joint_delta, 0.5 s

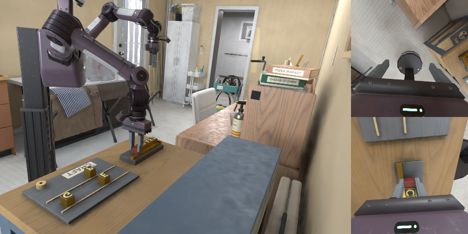R joints -20 111 -8 102 -58 13 62, 376 -500 47, 0 -1 -100, -72 69 0, 29. L joints 142 6 -126 79 -74 55 155, 508 48 331, 0 0 -100, 0 -100 0, 110. Torso joints 721. Base. Camera 289 -1376 456, 25 92 -29, 97 -24 9

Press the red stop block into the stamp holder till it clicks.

R494497504498502501499490 L500495497494499504496500 T499 B500500500
